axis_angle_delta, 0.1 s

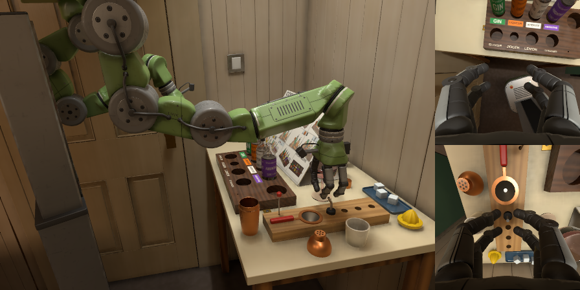R 515 -386 111, 0 0 -100, 39 92 0, 20, tips 19 -18 146, 18 18 146, -18 18 147, -18 -18 147. L 359 125 216, 40 -13 -91, -31 -95 0, 64, tips 18 40 146, 18 -40 146, -18 -39 146, -18 40 146. Base. Camera -66 -826 529, 46 81 -36, 85 -51 -7

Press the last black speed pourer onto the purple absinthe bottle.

right position: 0.1 0.1 -1.5; gripper: 2.0; thumb: 0.0 0.0 0.0; index: 0.0 0.0 0.0; middle: 0.0 0.0 0.0; ring: 0.0 0.0 0.0
left position: 0.0 0.0 0.0; gripper: 6.4; thumb: 0.0 0.0 0.0; index: 0.0 0.0 0.0; middle: 0.0 0.0 0.0; ring: 0.0 0.0 0.0
